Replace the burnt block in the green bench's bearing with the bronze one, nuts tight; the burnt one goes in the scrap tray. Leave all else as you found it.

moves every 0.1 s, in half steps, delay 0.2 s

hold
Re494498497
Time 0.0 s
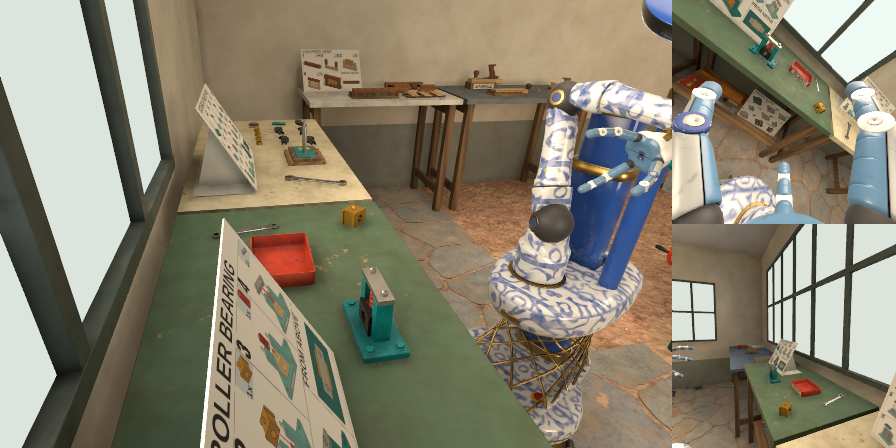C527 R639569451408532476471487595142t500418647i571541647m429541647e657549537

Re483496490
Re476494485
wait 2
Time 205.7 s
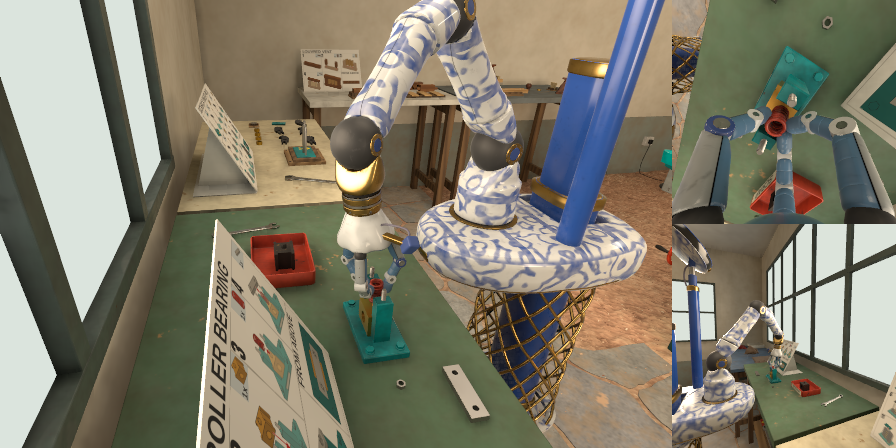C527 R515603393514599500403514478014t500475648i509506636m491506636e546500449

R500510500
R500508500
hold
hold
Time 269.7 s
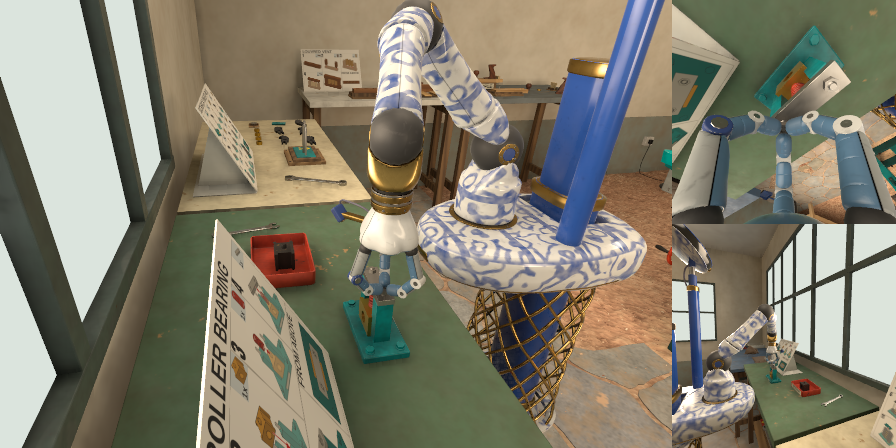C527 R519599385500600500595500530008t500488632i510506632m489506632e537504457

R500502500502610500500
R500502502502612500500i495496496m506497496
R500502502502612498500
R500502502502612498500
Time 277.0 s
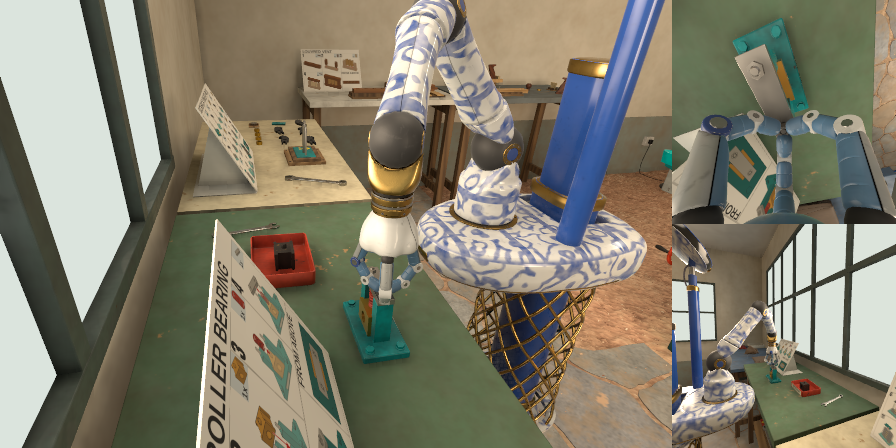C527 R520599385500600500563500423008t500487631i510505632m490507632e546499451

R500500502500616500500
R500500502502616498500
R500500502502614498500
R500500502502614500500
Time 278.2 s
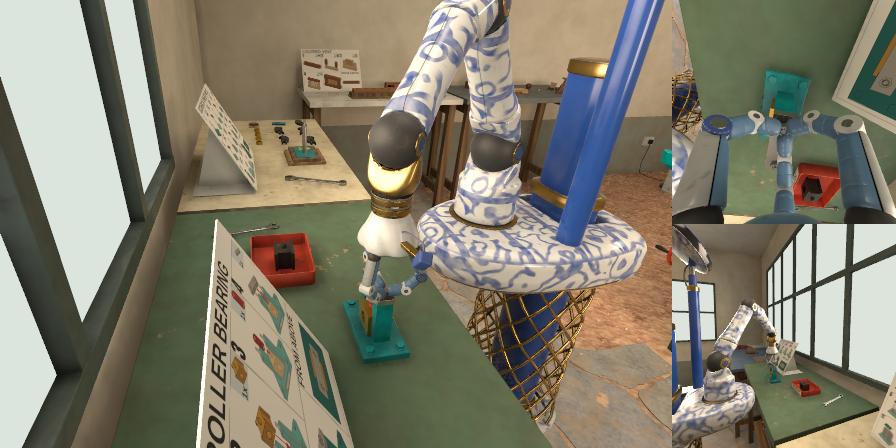C527 R520599385500600500406500533008t500488632i511506632m490507632e560495441

R502500502502612500500
R502498502502614500500i494498496m507496495
R502498502500614500500
R502500502500606500500
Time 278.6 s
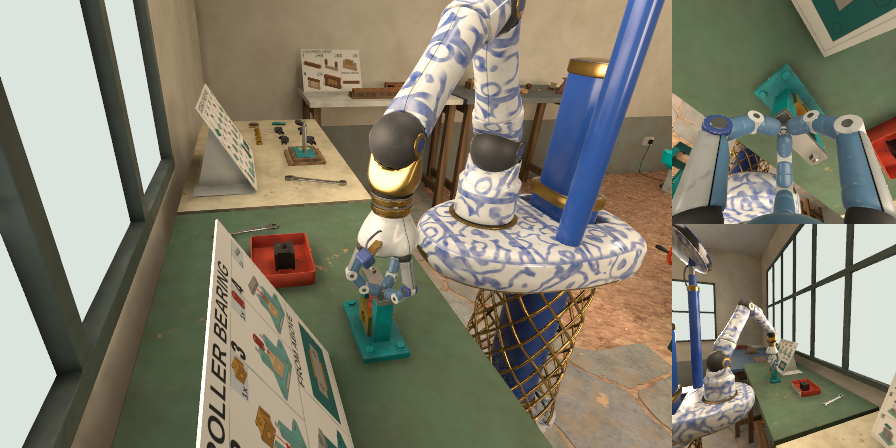C527 R520599385500600500464500593008t500487632i511505632m490507632e565495438

R502500502502566500500
R502500502502524500500
hold
hold
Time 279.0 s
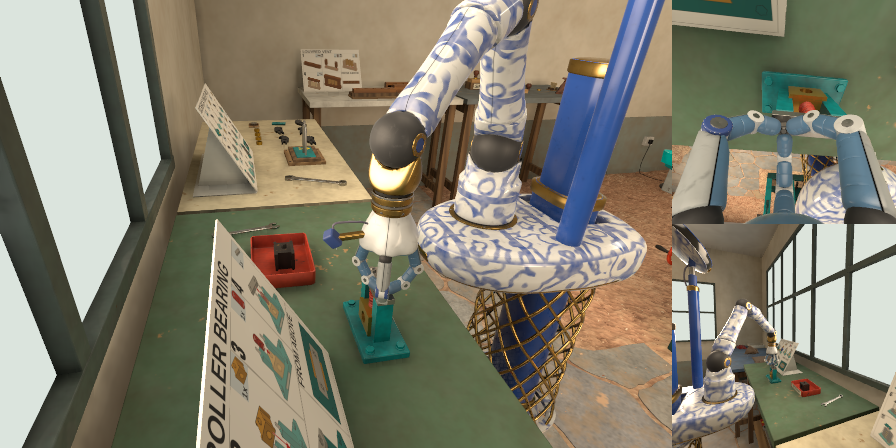C527 R520599385500600500526500597008t500487632i511506632m490506632e567495436

R500500502500496500500i495498498m505498497
Rt500501499i498499499m502499499
R502498502500494500500t500499500i501500500m499500500
R502498500500486500500t500499500i501501500m499501500
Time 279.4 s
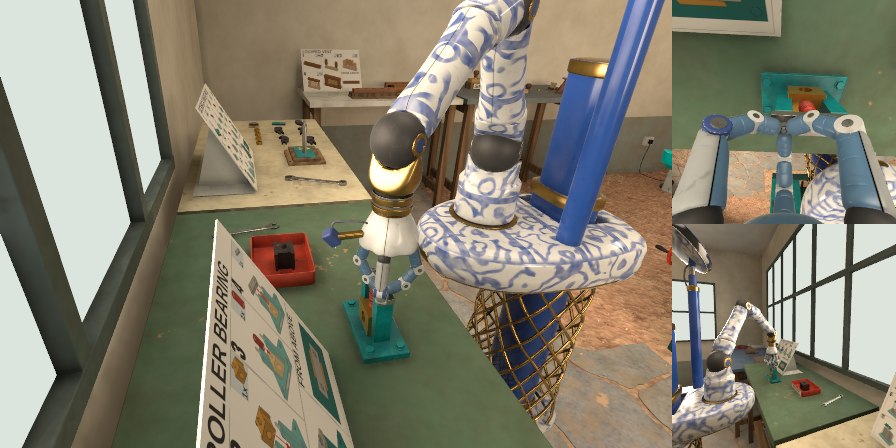C527 R520599385500600500525500597009t500487632i511505632m490506632e567495436

R500498500500450500500t500498500i502501500m498501500
R500500500500408500500t500497500i502502500m498502500
R500500500498388500500t500495500i503502500m496502500
R500498500498386500500t500497500
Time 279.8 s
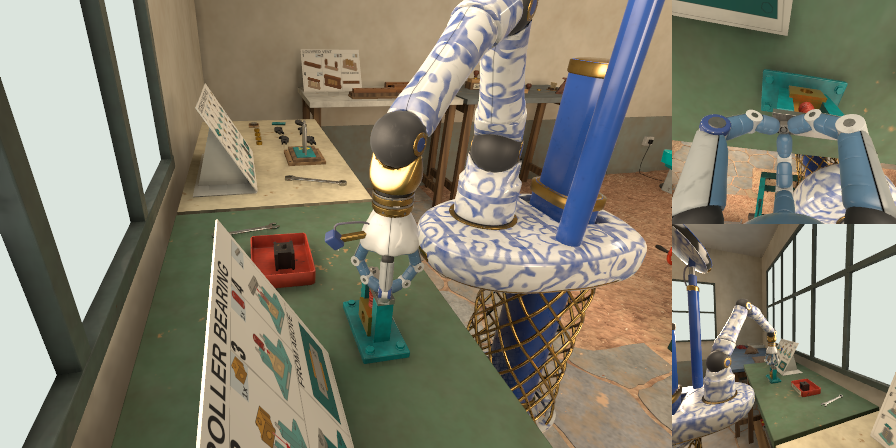C527 R520599385500600500498500600013t500485632i513506632m488507633e565495438

R500498500498386500500t500499500
R500500500498384500500i501501500m498501500
R500500500500386500500i501501500
R500500500500386500500
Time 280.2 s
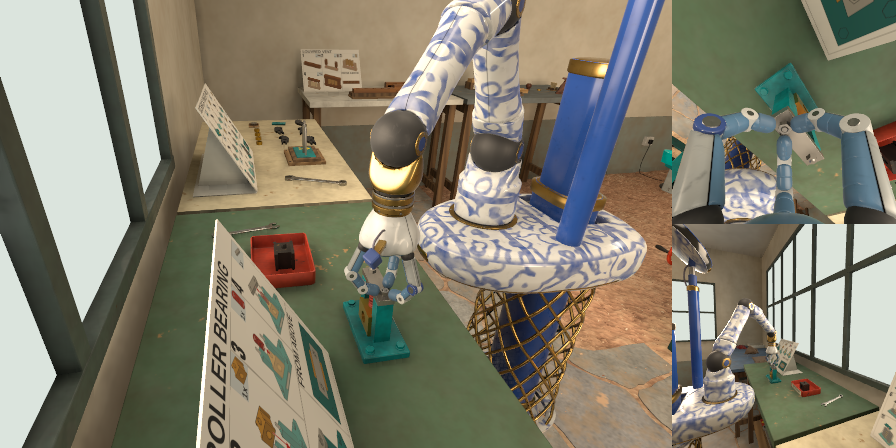C527 R520599385500600500423500563019t500481632i515508633m485509633e562495441

R498500500498386500500
R498500500498386500500e474504520
R500500500498386500500t500499500
R500500500500386500500
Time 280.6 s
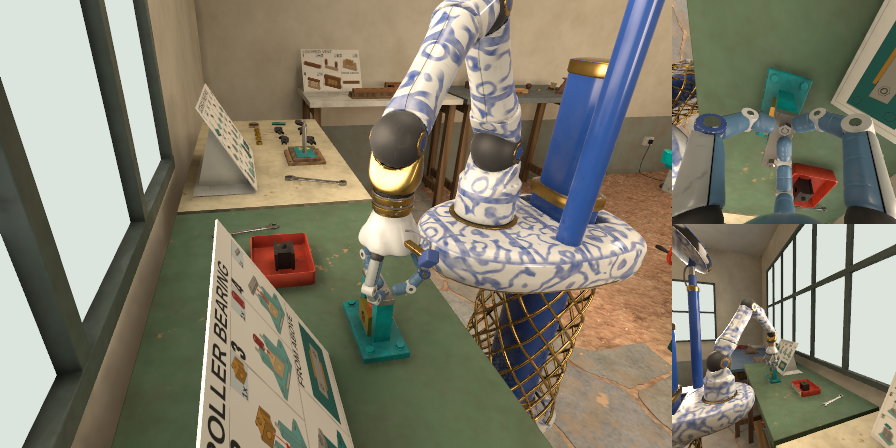C527 R520599385500600500402500482021t500482632i516509633m484510633e557496444

R502500500500386500500
R500498500498384500500
R500498502498386500500
R500500502498386500500
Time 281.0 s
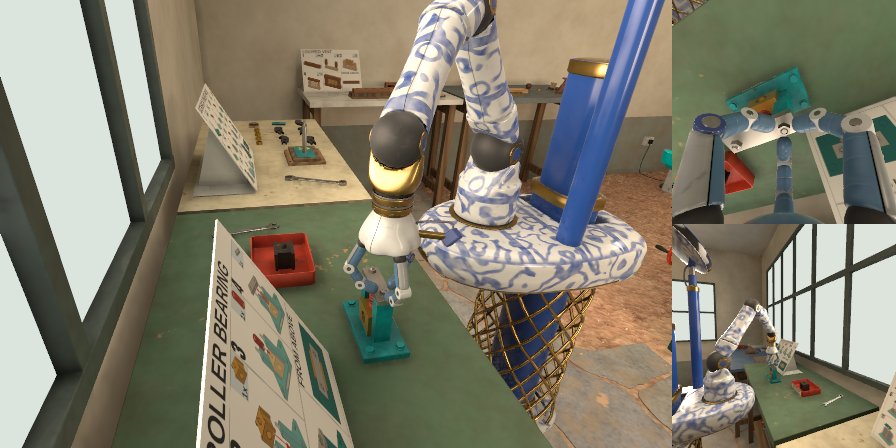C527 R520599385500600500451500413021t500481632i516509633m484510633e552497447

R500502500500386500500
R500500500500384500500
R500500500498386500500
R498500500498386500500
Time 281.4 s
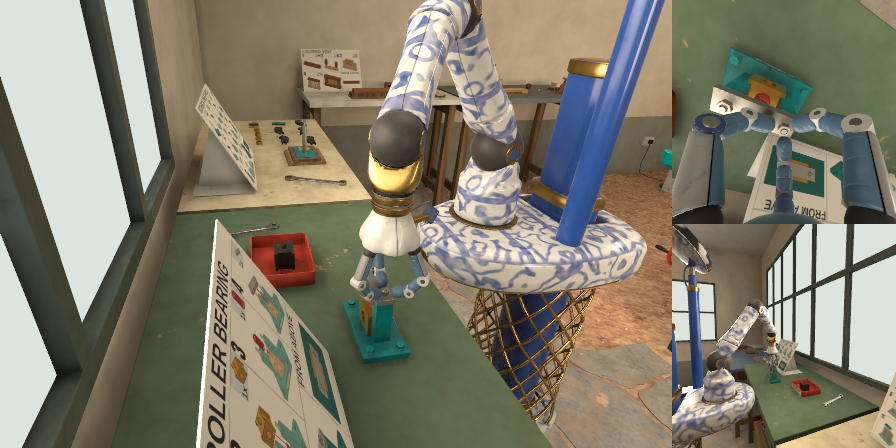C527 R520599385500600500544500410022t500481632i516509633m484510633e547499451

R500500500498384500500
R500500500498384500500
R500500500498386500500
R500498500498394502500
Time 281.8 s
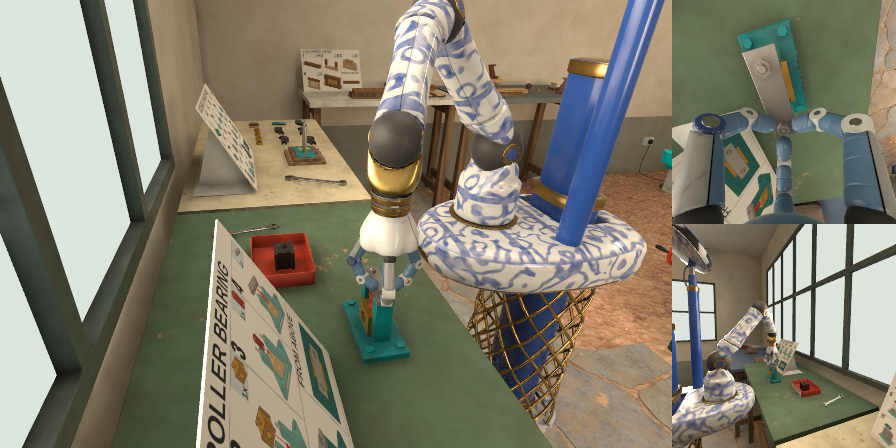C527 R520599385501600500597500476022t500481632i516509633m484510633e541502454

R500500500498434502500e478514513
R500500502500476500500
hold
R500500500
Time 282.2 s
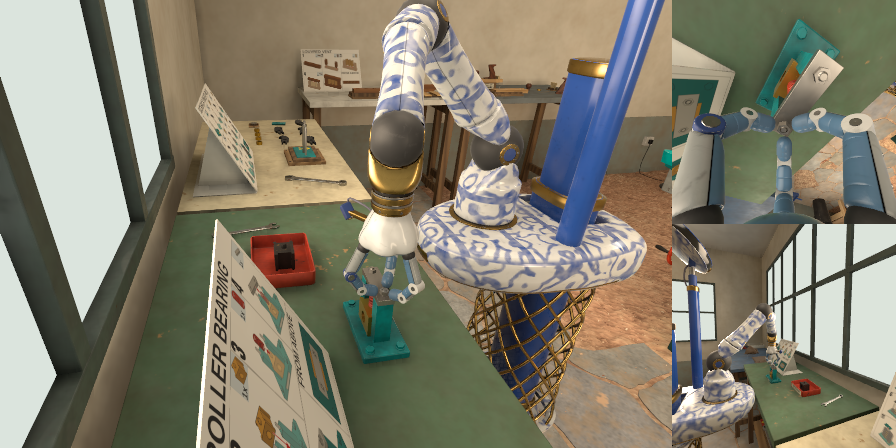C527 R520599385500600500596500526022t500481632i516509633m484510633e537505457

hold
hold
R500500500500502500500t500505500i496498500m504497500
R500502500500504500500
R500502500500504500500i496498500m504497500
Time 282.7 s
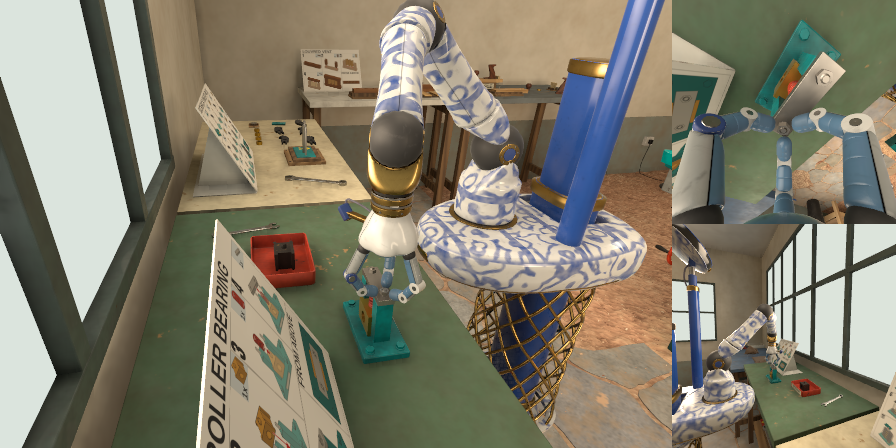C527 R519599385500600500597500526020t500482632i515509633m485509633e536505457

R500500500500504500500t500504501i496497500m504497500
Ri496497500m504498500
R500500500500512500500t500499500i499500500m501500500
R500500500500550500500t500501498i497499497m503498497
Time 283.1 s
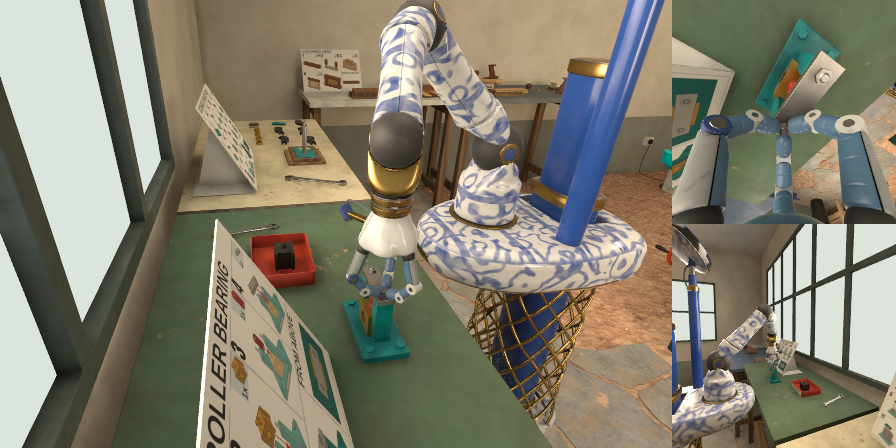C527 R519600385500600500597500522010t500487633i511506634m489506634e537505457

R500500500500592500500t500503497i494497495m506496495
R500500500502610500500t500505496i492496494m507495494
R500498500502614498500i493497495
R500498500502616500500i494497496
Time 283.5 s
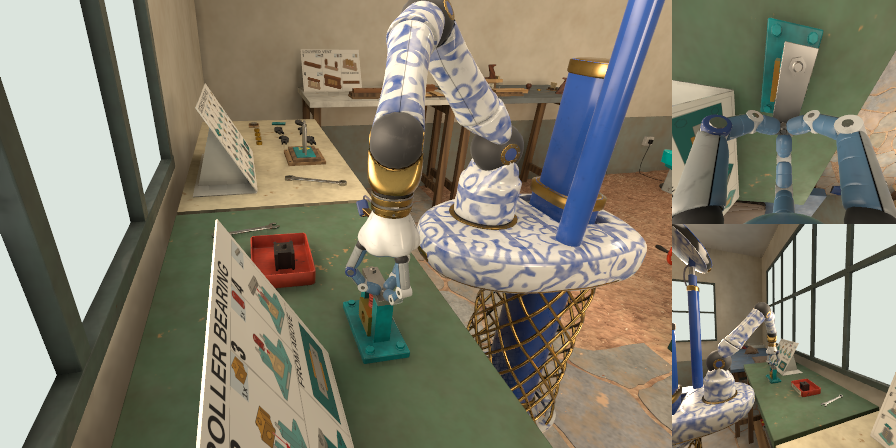C527 R520600385500600500594500467009t500487632i510506632m489506632e541502454

R500498502502616500500t500504498
R500500500502614500500
R500500502502614500500
R500498502502616500500
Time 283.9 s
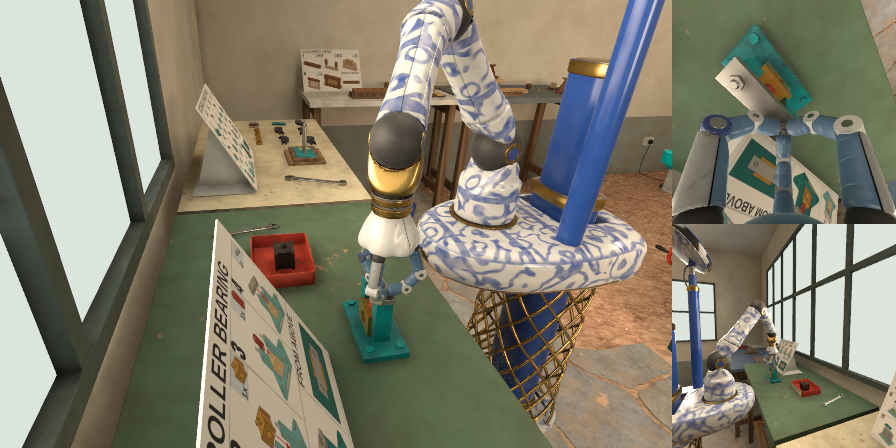C527 R520600385500600500525500403008t500487631i510506632m489506632e548499450

R500498502500614500500
R500500502500614500500
R500500502502614500500
R500500502502614498500
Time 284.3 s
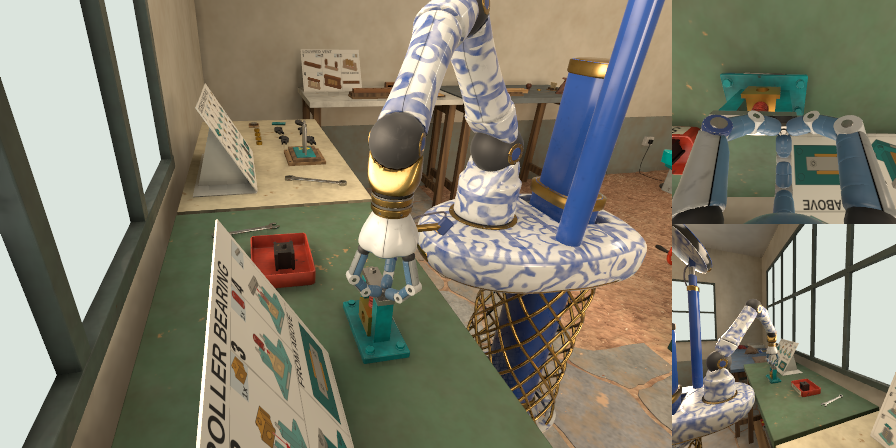C527 R520600385500600500452500412008t500488631i510506632m489506632e553497446

R502500502500614500500
R502498502500614500500
R502498502502616500500
R500500500502614500500t500503498e513500490
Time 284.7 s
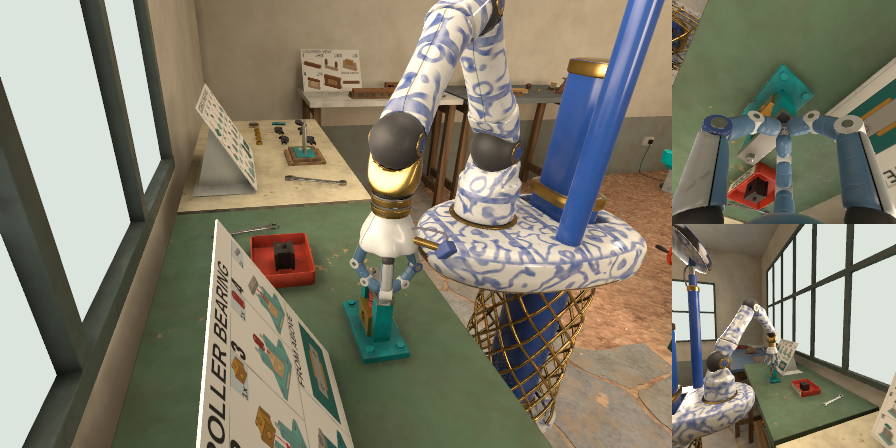C527 R520600385500600500400500490008t500488631i511506632m489506632e558496443

R502500500502614500500i493496495m506496496
R502500502500616500500
R502500500500614500500
R502500500502614500500
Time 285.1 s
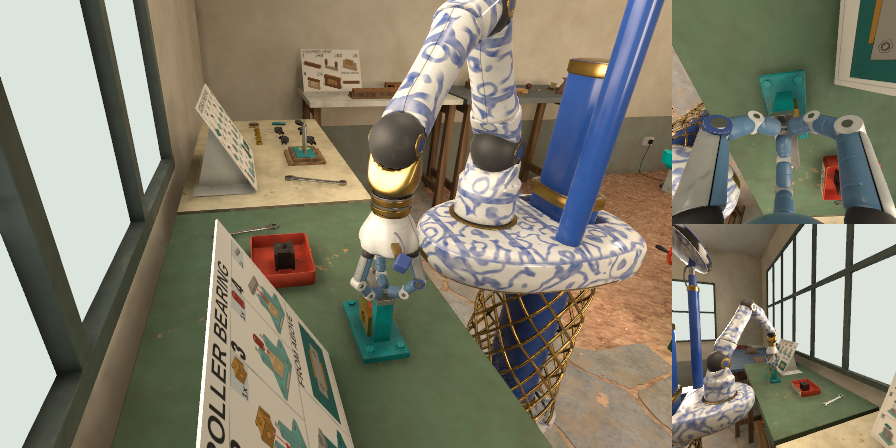C527 R520600385500600500428500570008t500488631i511506632m490506632e561496441

R500500500502616500500
R500500500500614500500
R502500500500606500500
R502500500502566500500
